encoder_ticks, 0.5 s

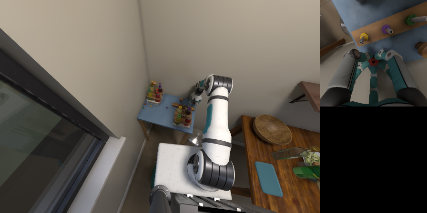R joints 8 69 70 0 41 -13, 694 -86 36, 0 0 -100, 99 10 0, 21, tips 0 -18 146, 17 -6 145, 11 15 145, -10 15 145, -17 -6 145. Torso joints 862. Base. Camera 15 194 945, 55 6 -83, 10 -99 0
2135,2831,2850,2045,2509,1896,21,0,-18,146,17,-6,145,11,15,145,-10,15,145,-17,-6,145,862,0,0,2048

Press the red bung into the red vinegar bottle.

2145,2619,3103,2041,2470,1813,6,0,-5,139,-2,0,134,0,0,135,0,0,135,1,1,134,862,0,0,2048
